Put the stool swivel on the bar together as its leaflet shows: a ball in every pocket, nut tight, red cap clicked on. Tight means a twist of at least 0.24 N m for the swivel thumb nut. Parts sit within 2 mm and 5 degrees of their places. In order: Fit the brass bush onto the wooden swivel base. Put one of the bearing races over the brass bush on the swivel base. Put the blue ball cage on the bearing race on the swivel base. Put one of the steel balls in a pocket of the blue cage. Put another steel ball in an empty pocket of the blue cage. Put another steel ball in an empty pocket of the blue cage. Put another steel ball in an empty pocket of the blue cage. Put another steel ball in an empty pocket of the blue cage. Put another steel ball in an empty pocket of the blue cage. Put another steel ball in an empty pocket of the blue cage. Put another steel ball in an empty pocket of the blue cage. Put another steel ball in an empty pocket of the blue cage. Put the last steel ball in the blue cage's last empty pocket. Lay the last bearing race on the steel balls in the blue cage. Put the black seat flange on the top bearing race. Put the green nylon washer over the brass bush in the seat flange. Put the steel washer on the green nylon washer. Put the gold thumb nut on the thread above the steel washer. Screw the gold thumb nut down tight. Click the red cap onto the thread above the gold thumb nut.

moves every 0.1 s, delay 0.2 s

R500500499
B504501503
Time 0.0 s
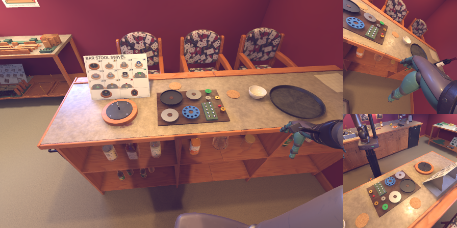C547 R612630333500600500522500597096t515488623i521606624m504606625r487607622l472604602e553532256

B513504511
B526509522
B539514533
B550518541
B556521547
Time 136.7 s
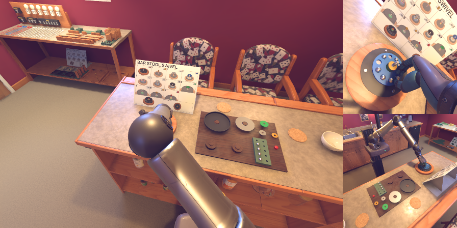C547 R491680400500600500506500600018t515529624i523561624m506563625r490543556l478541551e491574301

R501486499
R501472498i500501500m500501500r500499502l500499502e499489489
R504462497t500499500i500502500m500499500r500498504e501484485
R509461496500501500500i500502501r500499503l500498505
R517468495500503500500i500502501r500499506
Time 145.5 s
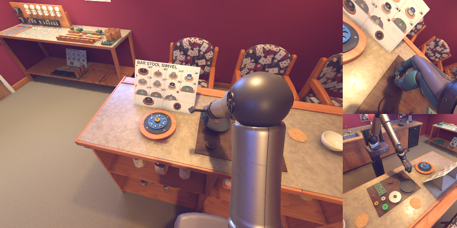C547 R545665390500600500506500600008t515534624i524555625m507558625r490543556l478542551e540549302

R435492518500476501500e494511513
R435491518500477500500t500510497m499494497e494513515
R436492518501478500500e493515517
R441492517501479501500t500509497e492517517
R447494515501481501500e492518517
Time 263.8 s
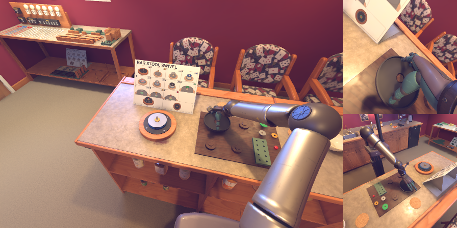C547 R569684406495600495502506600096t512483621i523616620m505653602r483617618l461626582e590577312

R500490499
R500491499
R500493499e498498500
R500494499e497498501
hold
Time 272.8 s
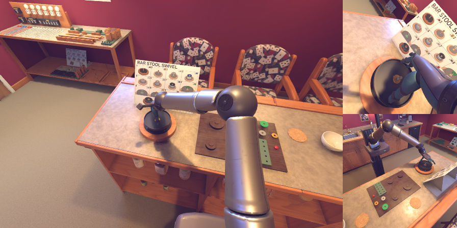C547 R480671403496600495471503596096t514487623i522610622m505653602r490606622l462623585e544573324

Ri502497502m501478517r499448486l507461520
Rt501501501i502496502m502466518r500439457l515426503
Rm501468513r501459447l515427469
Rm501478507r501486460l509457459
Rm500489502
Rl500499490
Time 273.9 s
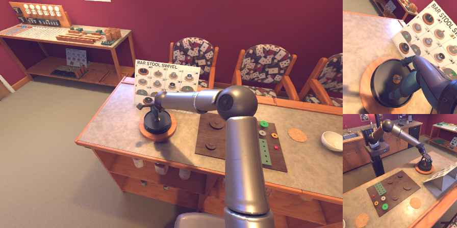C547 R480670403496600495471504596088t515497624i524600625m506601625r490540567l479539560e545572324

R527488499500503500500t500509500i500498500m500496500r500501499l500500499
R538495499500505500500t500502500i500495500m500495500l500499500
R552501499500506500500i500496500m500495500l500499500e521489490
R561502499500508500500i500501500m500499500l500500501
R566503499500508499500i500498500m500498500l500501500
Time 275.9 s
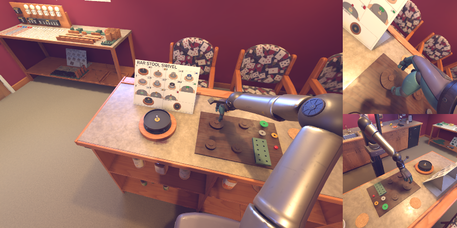C547 R573668404498600498511502599062t515509624i524585626m506586625r490541566l478539560e586564305

R566504499501508499500
R566503499501508499500e526519492
R567503499500508499500e524520493
R566503499501509499500e522521495
R565503499501509499500e522524495
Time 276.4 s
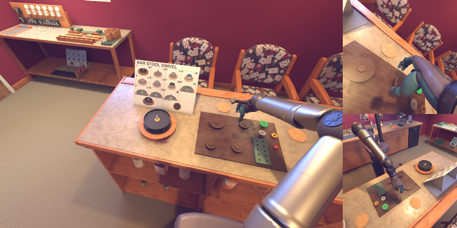C547 R603670404499600499524501597062t515509624i524585626m506586625r490541566l478539560e598572300

R564503499501508499500e524528494
R557504499500507499500e523531495
R548505499500506499500e519529498
R534511499e512524501
R523516499501503500500
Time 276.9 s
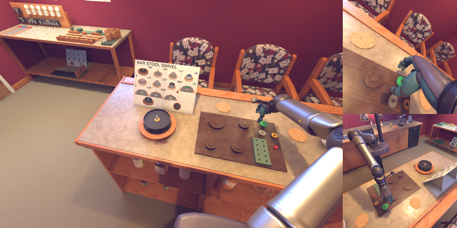C547 R631671403500600500536501593062t515509624i524585626m506586625r490541566l478539560e609582297

R512521499
R505522499
R501515499
hold
hold
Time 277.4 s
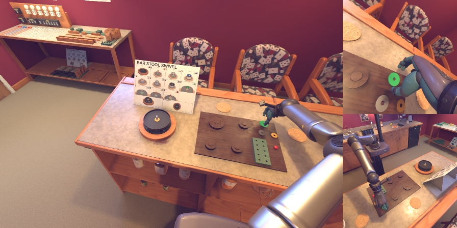C547 R641679403499600500540500592062t515509624i524585626m506586625r490541566l478539560e613592298

hold
hold
hold
R497500500
hold
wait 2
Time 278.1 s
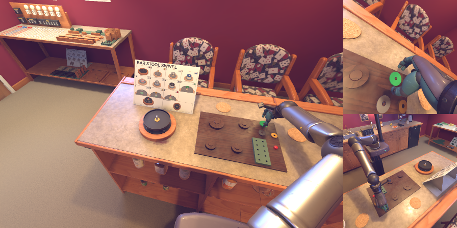C547 R641681404500600500540500592062t515509624i524585626m506586625r490541566l478539560e613593298

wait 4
R502505499
R504511498
R504515498
R502514498
R500509499
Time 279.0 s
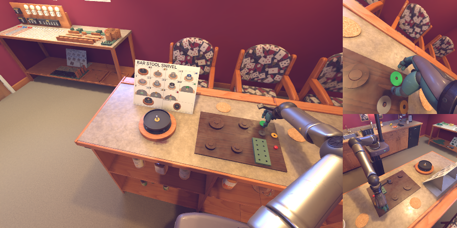C547 R642683404500600500540500592062t515509624i524585626m506586625r490541566l478539560e613594299

hold
hold
hold
Rt500505500i500495500m500495500
hold
Rt500505500m500495500
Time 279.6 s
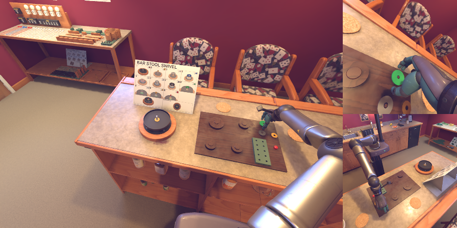C547 R642687403500600500540500592062t515509624i524585626m506585625r490541566l478539560e613597299

Rt500504500i500495500m500495500
Rt500504500i500495500m500495500
Rt500504500i500495500m500495500
Rt500504500i500495500m500495500
Rt500504500i500495500m500495500
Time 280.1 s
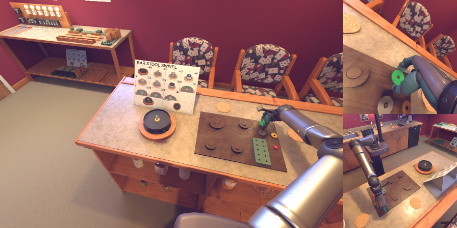C547 R642687403500600500540500592046t515516624i524577626m506577625r490541566l478539560e613597299

Rt500499500i500495500m500500499
Rt500502500i500499500m500499500
Rt500509499i500497499m500496499r500500499l501500499
Rt501515498i499495499m500493499r500500497l501500497
R499498499t501516498i499493499m500493498
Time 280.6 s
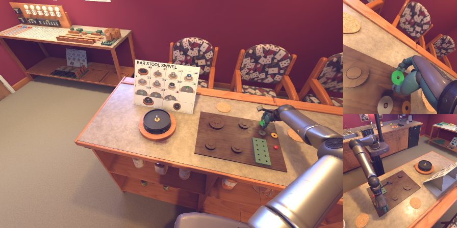C547 R642687403500600500540500592043t515516624i524573626m506575625r490541566l478539559e613597299

R499489499i499492499m500491498r500500497l501500497
R499479499t501515497r500500497l501501498
R498468499l501501498
R495464499t500514497i499492498m500492498r500500497l500500498e494479496
R488469499500499499500t500507499i500494499m500495499l500500498e492477496
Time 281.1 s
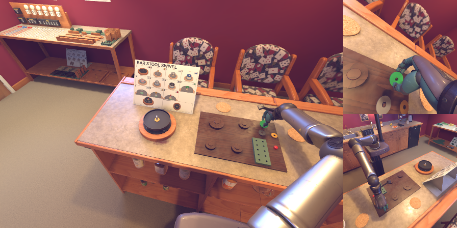C547 R642683403500600500540500592026t516527623i523567625m506568624r490541561l479540555e613595299

R480477499500498499500t499495503i501499501m500499502r500500506l500499505e491479499
R481487499t499495503i501500502m500499502
Rt499498502i501499501m500498502
Rt500503500i500496500m500496500
Rt500505500i500494500m500495500
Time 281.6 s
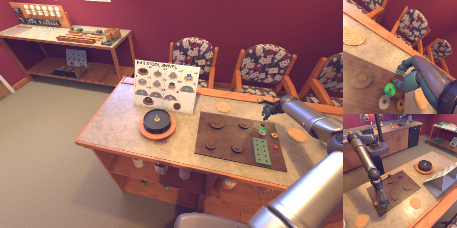C547 R637672404501600500538499592019t515530624i524563625m506564625r490540565l479539559e611586297

Rt500504500m500495500
Rt500504500i500495500m500495500
Rt500504500i500494500m500495500
Rt500504500i500494500m500495500
Rt500504500m500495500
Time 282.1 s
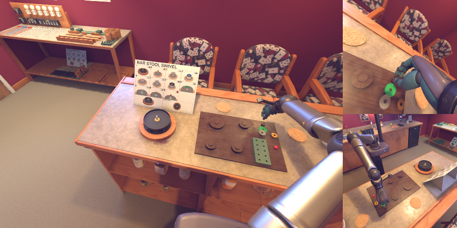C547 R636672403500600500538500592005t515536624i524556626m506556625r490541566l479539560e610585297

R499499499500501500500t499492500i500509500m500510500
R500498498500504500500t499479500i501523500m500523500
R500498497500509500500t500470500i502531500m500528500
R500501495500514500500t500477500i499523500
R501504494500519500500i499513500m500513500
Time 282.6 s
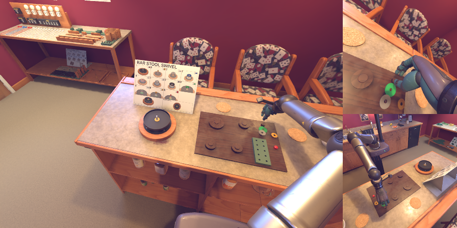C547 R637672403500600500541500591026t515526625i525566626m506568626r490541566l479539560e610585297

R501506493500521500500i499505500
R502506493500523499500
R502506493500523499500i500501499
R502506493500523499500
R501507493500523500500e476498520
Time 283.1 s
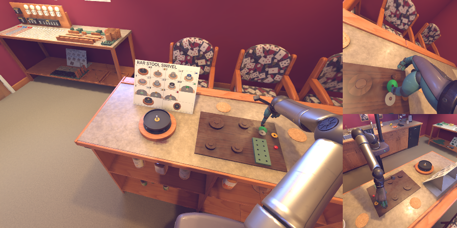C547 R637674401500600500565500576062t515508624i524585626m506585626r490541566l479539560e602579303

R501507493500523500500e477501520
R501507493500524500500
R501507493500524500500
R502507493500523500500
R502507493500523500500
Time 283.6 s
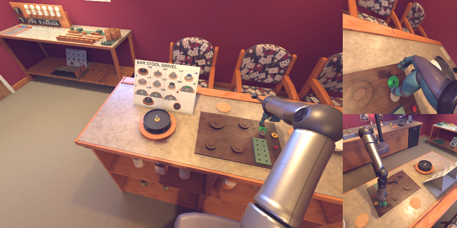C547 R638677398500600500588500548062t515508624i524585625m506585626r490541566l479539560e592577311

R502507493500522500500
R501507493500520500500
R501507495500516500500
R501507496499511500500
hold
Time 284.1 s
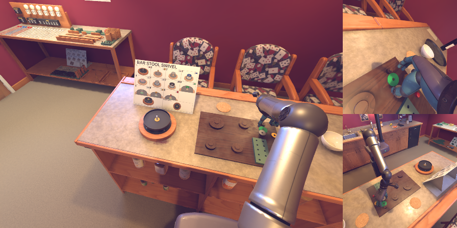C547 R639681396500600501599500517062t515508624i524585625m506585626r490541566l479539560e587581316

R499502498
R499500498
hold
hold
hold
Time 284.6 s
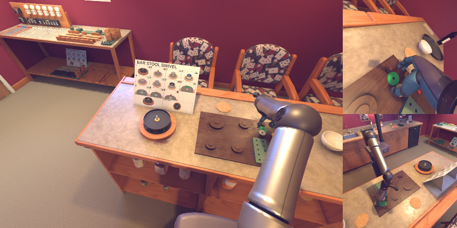C547 R639682395500600500600500509062t515508624i524585625m506585626r490541566l479539560e586584318

hold
R500500499
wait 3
R500499499
hold
hold
R500507499
R501514500
R500518500
R500516500
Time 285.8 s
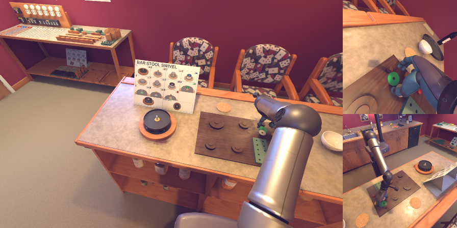C547 R640684395500600500600500510062t515508624i524585625m506585626r490541566l479539560e587584319

R499511498
hold
hold
hold
R500500499500501500500
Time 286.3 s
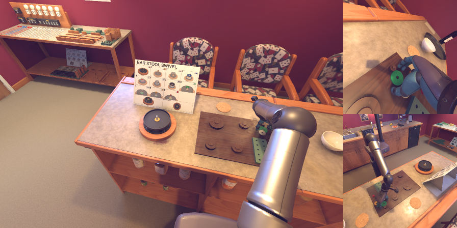C547 R640689395500600500600500510062t515508624i524585625m506585626r490541566l479539560e587588320

hold
hold
Rt500505500i500494500m500495500
hold
Rt500505500m500495500
Rt500504500i500495500m500495500
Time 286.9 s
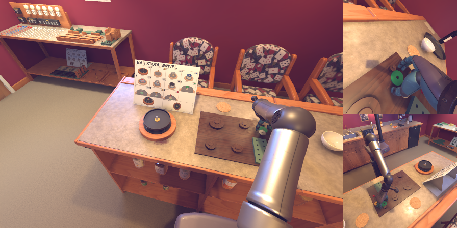C547 R640689395500600500600500509061t515509624i524584625m506585626r490541566l479539560e587588320

Rt500504500i500495500m500495500
Rt500504500i500495500m500495500
Rt500504500i500495500m500495500
Rt500504500i500495500m500495500
Rt500504500i500495500m500495500
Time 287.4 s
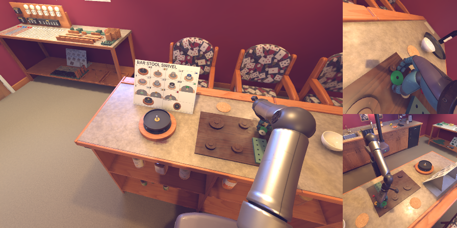C547 R640689395500600500600500509046t515516624i524575625m506578625r490541566l479539560e587588320

Rt500504500i499500500m500495500
Rt500501500i499500500m500499500
Rt500505499i499498499m500498499r500500499l500500499
Rt501507499i500496500r500500497l500500498
R500498499m500497499l500500497
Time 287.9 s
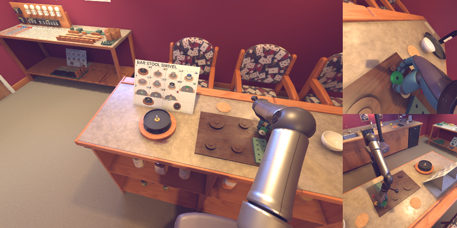C547 R640689395500600500600500509039t515518625i523572625m506573626r490541566l479539559e587588320

R501495498t501507499i500496500m500496499r500500497
R503493498t500507499i500496499m500496499r500500497l501501498
R505491497t500506499i500496499m500496499l501501498
R504487497t500507499m500495499r500500497l501501498
R502484498t501508498i499496499l500500498e497492498
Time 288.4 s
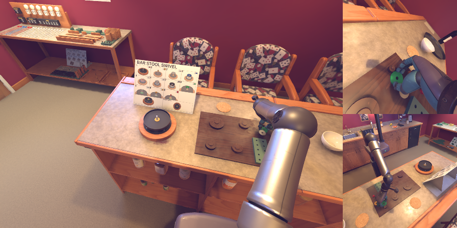C547 R640688395500600500600500509031t515524624i524567625m507571625r490541562l479540556e587588320

R500482499t501509498m500495499r500501497l500500498
R499483499l500500498
R499488499r500501498l500501498
R500493498r500501498
hold
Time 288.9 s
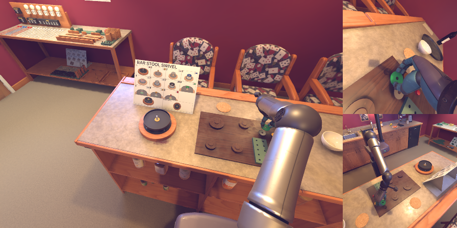C547 R641681395500600500600500509030t515524624i523567625m507571625r490541558l479540553e587584318

hold
hold
Rr499501499l500501499
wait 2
R491497500500497500500
R480494500500494500500
R463492502501489500500
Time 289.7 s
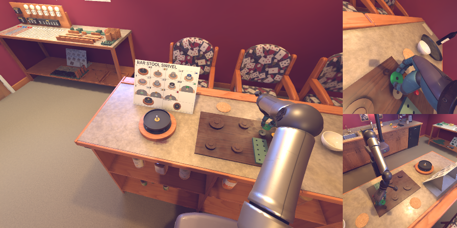C547 R641680395500600500600500509030t515524624i523567625m507570625r490543556l478542551e587583318

R449491502501486500500
R439491503500483500500
R434491503500481500500e474474495
R433491503500480500500e473476495
R432491503500480501500e474478495
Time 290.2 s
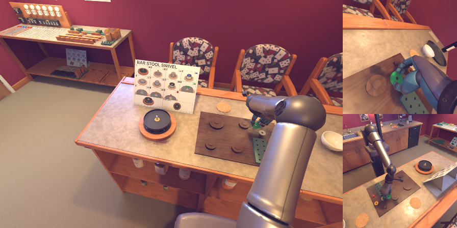C547 R622677396500600500596500528030t515524624i523567625m507570625r490543556l478542551e581574316

R432491503500480501500
R432491503500480501500
R433492502500481501500
R433491503500481501500
R433491503500480500500
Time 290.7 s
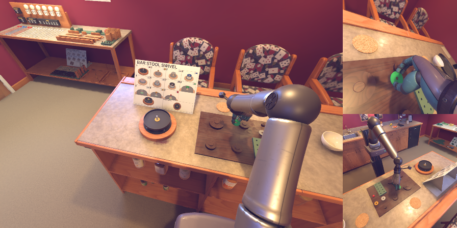C547 R593674398499600500583500555030t515524624i523567625m507570625r490543556l478542551e570564314

R432491503501480500500e479490497
R433491503501480500500e479492498
R433491503500481501500e481494499
R433491503500480501500
R433491503500480501500
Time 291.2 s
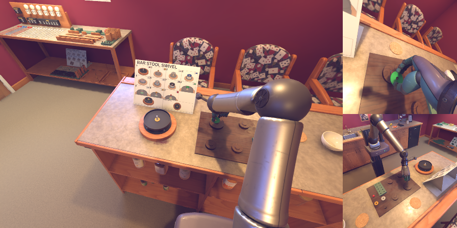C547 R563670400499600501563500577030t515524624i523567625m507570625r490543556l478542551e561559312

R433491502500480501500
R433491503500481501500
R433491503501481501500
R433491503501480501500
R433491502501480501500
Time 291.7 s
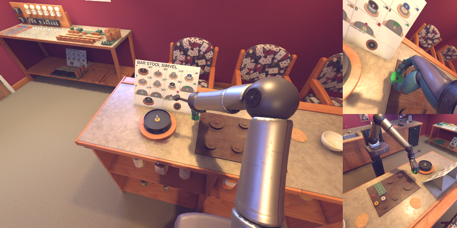C547 R533667402498600500538501593030t515524624i523567625m507570625r490543556l478542551e554558312

R434490503500480500500e485509509
R434491503500480500500
R434491503500481501500
R438491502501482501500
R444492502501484501500
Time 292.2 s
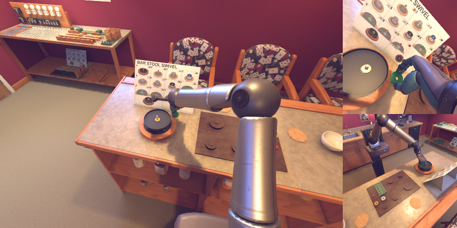C547 R503663404498600500508500600030t515524624i523567625m507570625r490543556l478542551e549561316

R457496501501487501500
R470502500500491501500
R484510500500494500500
R492514499
R498512499
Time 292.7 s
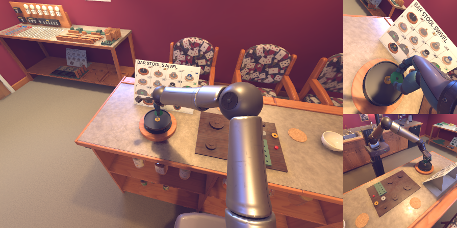C547 R483662406498600499488500599030t515524624i523567625m507570625r490543556l478542551e544568321

R500506499501500501500
hold
R501499498
hold
hold
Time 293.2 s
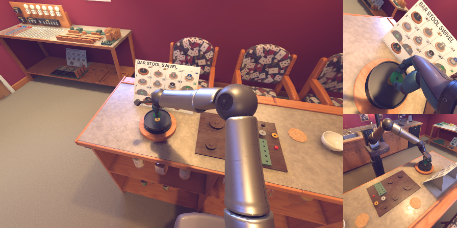C547 R481666406497600500486500599030t515524624i523567625m507570625r490543556l478542551e543570322

hold
hold
R502498499
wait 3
R501499498
hold
hold
R501502498
R501506498501500500500
R501508497
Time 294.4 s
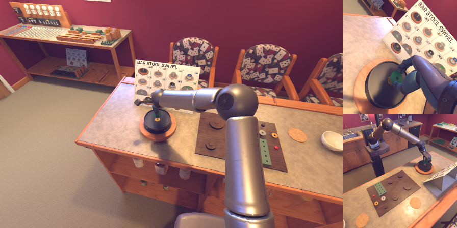C547 R482666406497600500486499599030t515524624i523567625m507570625r490543556l478542551e543570322

R501508498
hold
hold
hold
R501500498
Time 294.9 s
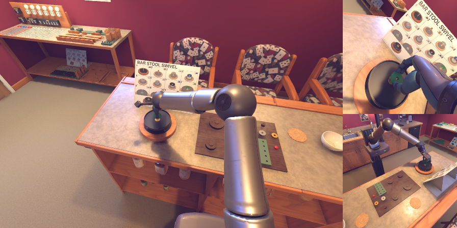C547 R481668406497600501486498599030t515523624i523567625m507570625r490543556l478542551e542570323

R501496498e497497498
R501495498e497496497
Re498497498
hold
hold
hold
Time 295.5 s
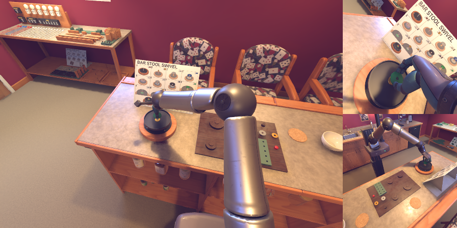C547 R482667405497600501486499599030t515523624i523567625m507570625r490543556l478542551e542569322

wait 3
R500500498501500500500
R500501499
R500502499
R500502500501500500500
R500501499
